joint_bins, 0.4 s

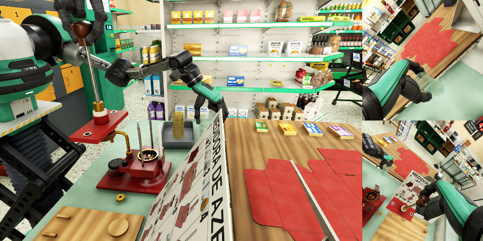R joints 88 48 -41 115 70 -113 50, 449 -191 1246, 0 0 -100, 100 1 0, 19, tips 16 28 124, 23 62 125, 6 63 125, -10 43 56, -22 42 51. L joints 64 9 -41 62 27 -72 21, 681 64 968, 1 0 -100, -98 18 -1, 50, tips 15 -8 125, 24 -74 125, 6 -74 125, -10 -42 57, -22 -41 51. Torso joints 295. Camera 691 -558 1255, -16 90 -41, 99 17 -1

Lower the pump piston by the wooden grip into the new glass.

128 128 128 128 128 128 128 11 127 129 127 128 128 128 128 128 128 128 128 128 128 128 128 127 129 128 130 128 127 129 94 128 128 128 128 128 128 128 128 128 128 128 128 128 128 128 128
